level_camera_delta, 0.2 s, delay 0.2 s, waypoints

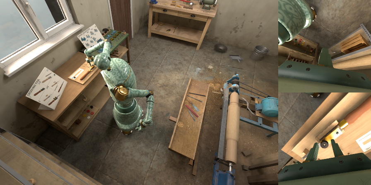R -644 1224 1408, 1 100 1, -82 1 -58, 42. L -25 1311 523, -51 86 1, -4 -1 -100, 0. Base. Camera 2059, 0 80 60, 100 0 0

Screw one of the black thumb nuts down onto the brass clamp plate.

R500500500499467500500 L500500500 B500500500
